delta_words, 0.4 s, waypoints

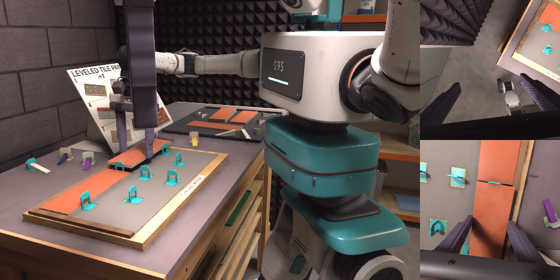R -212 320 897, -3 100 1, -93 -4 37, 75. L -85 84 410, 0 100 0, -24 0 97, 128. Base. Camera 1277, 0 31 95, 100 1 0

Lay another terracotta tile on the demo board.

R right 1 down 8 near 2 tipaway 0 close 10 L right 0 B500500500
